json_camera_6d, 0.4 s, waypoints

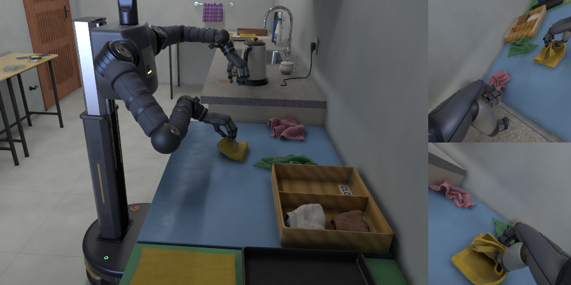R 60 -22 1418, 38 84 38, 92 -30 -26, 5, tips 17 42 122, 20 62 125, 4 61 125, -12 56 121, -28 58 109. L 105 -294 1671, -3 90 43, -78 -29 55, 36, tips 14 -21 124, 21 -72 125, 4 -72 125, -13 -73 122, -28 -75 109. Base. Camera 670, 2 -90 -43
{"right": {"position": [0.060, -0.022, 1.418], "rotation": [0.107, -0.446, 0.889, 0.919, -0.297, -0.260], "gripper": 0.005, "thumb": [0.017, 0.042, 0.122], "index": [0.020, 0.062, 0.125], "middle": [0.004, 0.061, 0.125], "ring": [-0.012, 0.056, 0.121], "little": [-0.028, 0.058, 0.109]}, "left": {"position": [0.105, -0.294, 1.671], "rotation": [-0.620, 0.325, -0.714, -0.784, -0.288, 0.550], "gripper": 0.036, "thumb": [0.014, -0.021, 0.124], "index": [0.021, -0.072, 0.125], "middle": [0.004, -0.072, 0.125], "ring": [-0.013, -0.073, 0.122], "little": [-0.028, -0.075, 0.109]}, "base": [0.000, 0.000, 0.000]}

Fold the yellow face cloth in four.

{"right": {"position": [0.053, 0.000, 1.433], "rotation": [0.117, -0.460, 0.880, 0.925, -0.272, -0.265], "gripper": 0.000, "thumb": [0.017, 0.054, 0.117], "index": [0.020, 0.050, 0.121], "middle": [0.004, 0.055, 0.123], "ring": [-0.012, 0.056, 0.121], "little": [-0.028, 0.058, 0.109]}, "left": {"position": [0.105, -0.294, 1.671], "rotation": [-0.620, 0.326, -0.714, -0.784, -0.288, 0.550], "gripper": 0.037, "thumb": [0.015, -0.021, 0.124], "index": [0.021, -0.072, 0.125], "middle": [0.004, -0.072, 0.125], "ring": [-0.013, -0.073, 0.122], "little": [-0.028, -0.075, 0.109]}, "base": [0.000, 0.000, 0.000]}
